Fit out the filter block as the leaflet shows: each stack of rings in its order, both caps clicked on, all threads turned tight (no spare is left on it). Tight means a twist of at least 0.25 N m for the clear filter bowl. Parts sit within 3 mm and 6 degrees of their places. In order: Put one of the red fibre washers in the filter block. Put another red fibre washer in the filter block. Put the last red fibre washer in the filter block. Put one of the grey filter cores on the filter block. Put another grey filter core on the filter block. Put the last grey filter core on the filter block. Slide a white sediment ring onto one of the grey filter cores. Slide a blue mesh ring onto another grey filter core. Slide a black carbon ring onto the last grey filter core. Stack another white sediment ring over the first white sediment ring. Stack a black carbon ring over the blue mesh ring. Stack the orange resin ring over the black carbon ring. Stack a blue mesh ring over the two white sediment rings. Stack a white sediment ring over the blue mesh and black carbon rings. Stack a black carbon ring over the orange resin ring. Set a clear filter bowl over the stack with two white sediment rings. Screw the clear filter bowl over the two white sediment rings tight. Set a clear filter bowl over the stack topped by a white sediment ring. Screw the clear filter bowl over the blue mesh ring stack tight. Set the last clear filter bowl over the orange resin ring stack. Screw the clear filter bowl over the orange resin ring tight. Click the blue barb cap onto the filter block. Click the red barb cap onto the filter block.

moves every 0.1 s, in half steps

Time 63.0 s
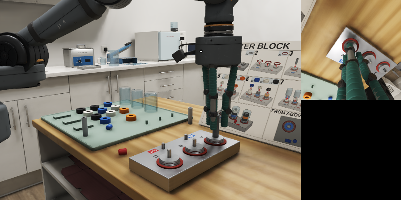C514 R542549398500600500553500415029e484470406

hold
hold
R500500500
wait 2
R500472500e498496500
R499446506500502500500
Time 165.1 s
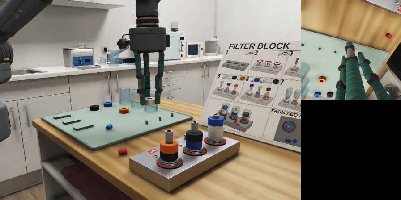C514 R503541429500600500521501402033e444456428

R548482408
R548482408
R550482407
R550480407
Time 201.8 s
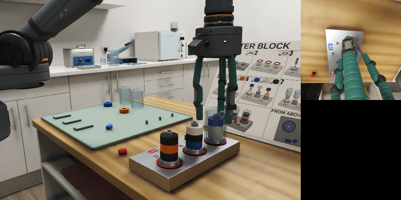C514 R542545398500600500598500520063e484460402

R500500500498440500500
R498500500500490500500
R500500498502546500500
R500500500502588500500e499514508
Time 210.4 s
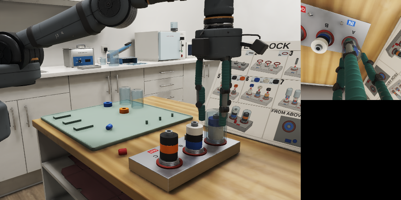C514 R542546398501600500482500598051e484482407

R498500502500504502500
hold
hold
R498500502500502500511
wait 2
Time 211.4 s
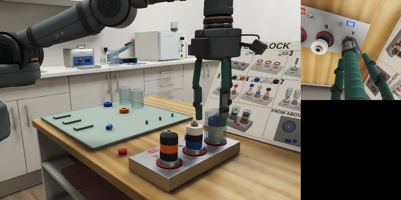C514 R542546398500600500484500599062e484482407

hold
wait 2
R500472500500498500500
R497446506500494500500
R485444531500484500500
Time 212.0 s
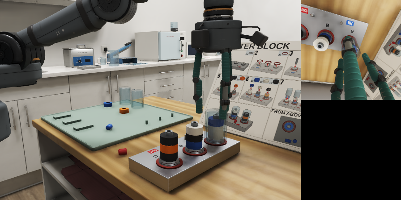C514 R541540399500600500482500598062e484478407

R469458561500472502505
R459476582500464502500
R455492588500464500500
R455498588500464500500
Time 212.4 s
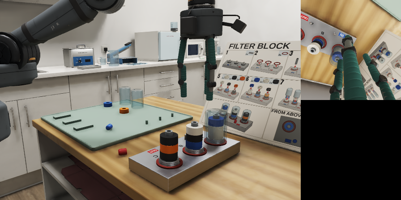C514 R534534415500600500458500591067e476472417

R455498588500464502500
R455498588498466502500
R455498588500466500500e456496550
R455498588500464500500
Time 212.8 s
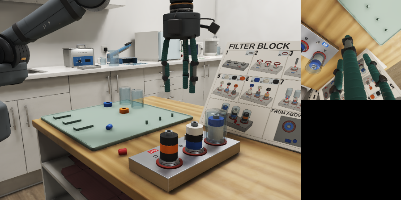C514 R524533434500600500436500577067e466469429

R453498588500464502500
R456498590500464502500
R457498588500464500500
R455498588500464500500
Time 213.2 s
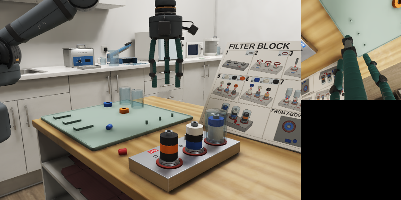C514 R514533453500600500417500556067e457467439

R456498590500466500500
R456500590500466500500
R455500588500464500500
R455498588500464500500
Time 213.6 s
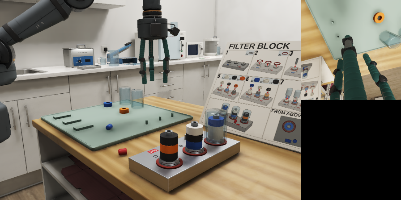C514 R504533473500600500405500532067e451467449

R455496588500464500500
R455498588500464502500e482510546
R455500588502466502500e488514547
R457504588502466500500
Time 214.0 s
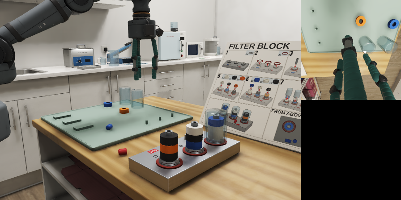C514 R494532492500600499400500505067e447468460

R461510582502468500500
R471526559502474500500
R485538531502482500500
R493526513502490500500
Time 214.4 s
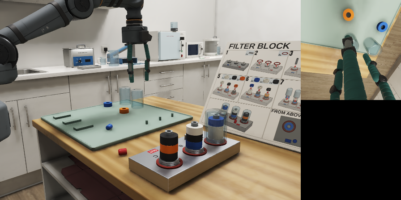C514 R488538505500600499401500485067e444472467

hold
hold
hold
R500522500
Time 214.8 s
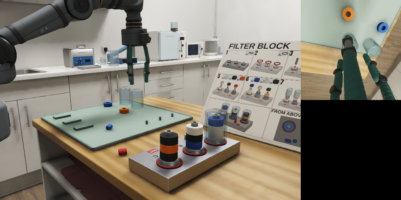C514 R488539506500600500401500483067e444472467

R502544502
R500546502
R502536500
R500530500
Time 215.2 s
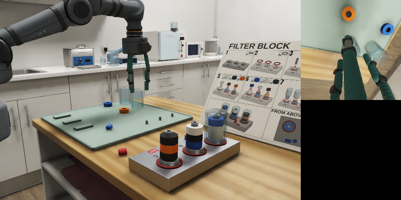C514 R488547506500600500401500483067e443476467

R500528500
R500520500
hold
hold
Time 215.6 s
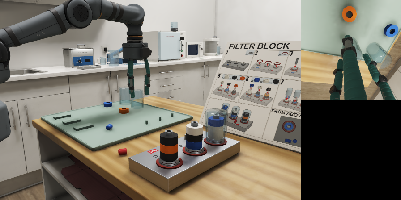C514 R488552506500600500401500483067e443478468

R500498500500500500477
hold
hold
hold
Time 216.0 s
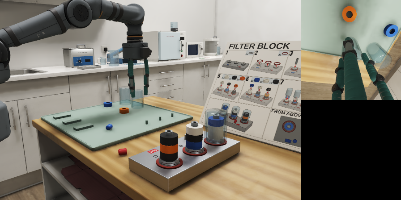C514 R488551506500600500401500483052e443478468

hold
hold
hold
R500500500500500500504
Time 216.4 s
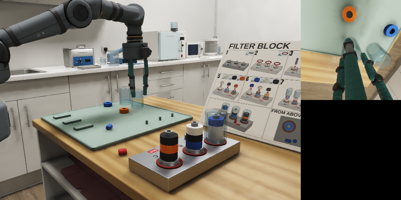C514 R488551506500600500401500483050e443478468

hold
hold
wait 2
R501474492500494500500
R506450479500486500500
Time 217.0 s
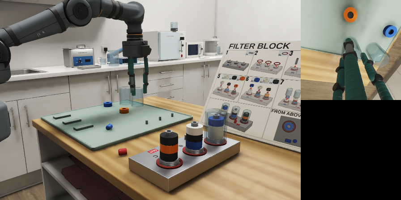C514 R488548505500600500402500480050e443477467

R516448448500478500500
R527462419498470500500
R532472405498466502500e508468447
R532478401498464500500
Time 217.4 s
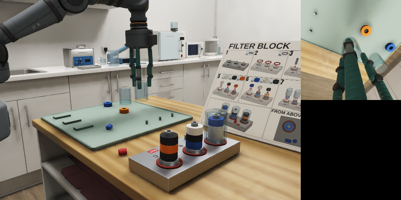C514 R494540487500600501409500458050e443468458

R532482399498464500500
R532482399498464500500
R535482399498466500500
R533480399498466500500
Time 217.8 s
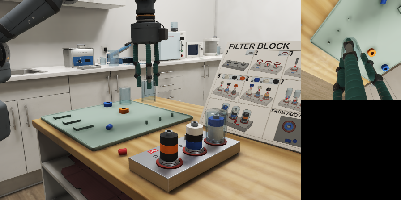C514 R502535463500600500426501433050e446460443

R532480401498464500500
R532480401498464500500
R534482401498464500500
R532482401498464502500e528494453
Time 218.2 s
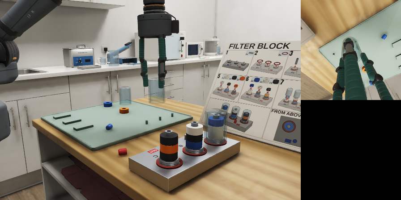C514 R508532444500600500445500417050e449456435

R532480399498464502500
R533480399498466500500
R533482399500466500500
R532482401500464500500
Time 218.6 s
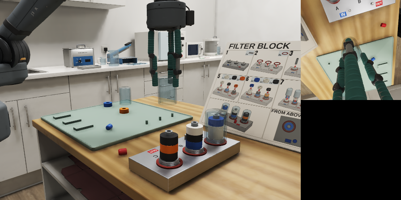C514 R515527421500600500468500405050e455455424

R532482401500464500500
R532480401498464500500
R534480401498464500500
R534482401500464498500
